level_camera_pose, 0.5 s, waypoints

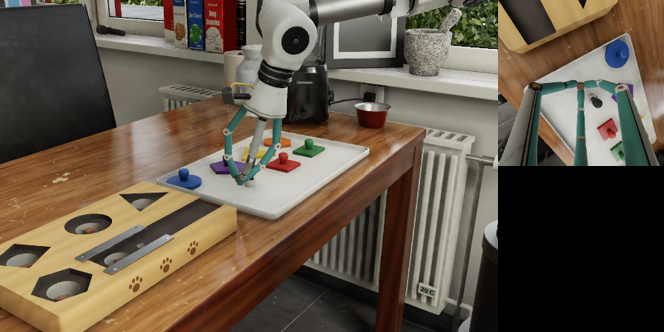R -16 383 957, -28 95 16, 3 -16 99, 11, tips 0 -14 199, 10 7 199, -9 5 198. Base. Camera 430, 0 35 94, 100 0 0
R496596489472595516503484599011t500500500i500500500m500500500 B500500500

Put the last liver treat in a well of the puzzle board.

R471585476471595513506488599000t500507498i491493497m506497498
